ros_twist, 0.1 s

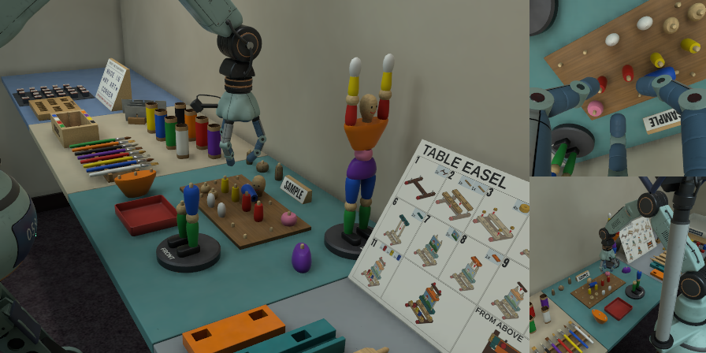R 495 146 157, -2 -1 -100, 60 80 -2, 42, tips 0 -29 147, 25 15 147, -25 15 147. Base. Camera 318 -963 593, 20 90 -40, 98 -20 2

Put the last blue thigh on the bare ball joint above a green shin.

twist: {linear: {x: 0.135, y: 0.179, z: -0.162}, angular: {x: -0.06, y: -0.01, z: -0.43}}
gripper: {position: 0.042}
thumb: {thumb_x: 0.000, thumb_y: 0.000, thumb_z: 0.000}
index: {index_x: 0.000, index_y: 0.000, index_z: 0.000}
middle: {middle_x: 0.000, middle_y: 0.000, middle_z: 0.000}
cmd_vel: {linear: {x: 0.000, y: 0.000}, angular: {z: 0.00}}
